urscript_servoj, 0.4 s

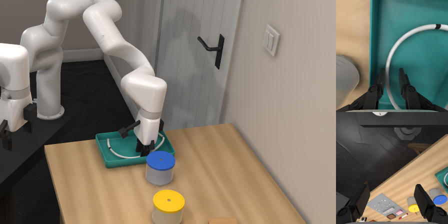R joints 49 -41 -23 129 -15 90 -149, 343 -263 288, 0 0 -100, 0 100 0, 89. L joints 26 20 -11 113 12 50 -123, 555 175 38, -6 -8 -99, -77 64 0, 30. Camera 1147 -1337 1261, -27 79 -54, 92 38 10
servoj([0.8481, -0.7133, -0.4032, 2.2448, -0.2606, 1.5687, -2.6052]) # right
rq_move(0) # right
servoj([0.4524, 0.3572, -0.1964, 1.9698, 0.2158, 0.8732, -2.1450]) # left
rq_move(170) # left

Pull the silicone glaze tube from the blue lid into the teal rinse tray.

servoj([0.4534, 0.3225, -0.1992, 1.9549, 0.2004, 0.9209, -2.1310]) # left
